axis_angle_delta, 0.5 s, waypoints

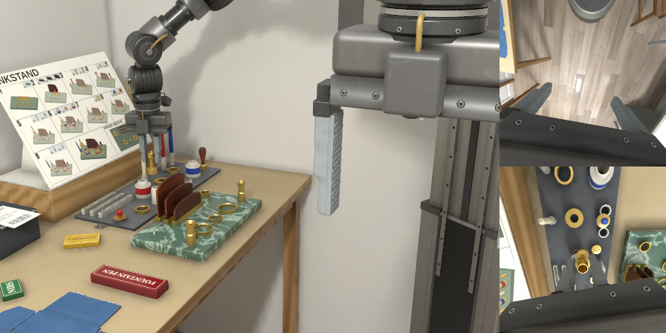R 292 -703 909, 0 0 -100, -70 71 0, 25. L 568 395 1234, 0 0 -100, -50 87 0, 110. Base. Camera 858 633 1398, -52 -79 -34, -83 55 -1

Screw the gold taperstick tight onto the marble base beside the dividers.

right position: 11.0 15.7 0.4; rotation: 0.01 0.00 1.00 24.1; gripper: 1.5
left position: 0.1 0.1 0.0
base: 0.0 0.0 0.0
